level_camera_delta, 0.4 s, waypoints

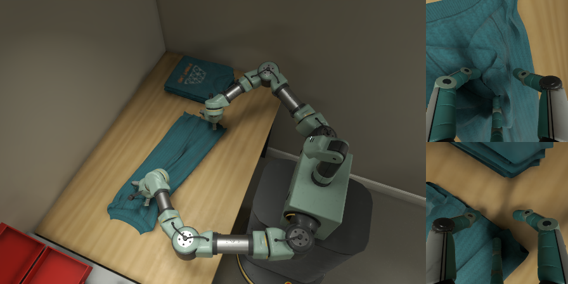R -34 1258 959, -6 91 42, 92 21 -33, 65, tips 0 -40 146, 35 20 146, -36 20 146. L -346 1262 549, -43 88 18, -82 -47 33, 65, tips 0 41 147, 35 -20 147, -35 -21 147. Base. Camera 1297, -2 84 54, 100 3 0

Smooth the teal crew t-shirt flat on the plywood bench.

R482500520500500500499t500500500i500500500m501501500 L484500506500500500499t500500501i500500501m501501500 B500500500
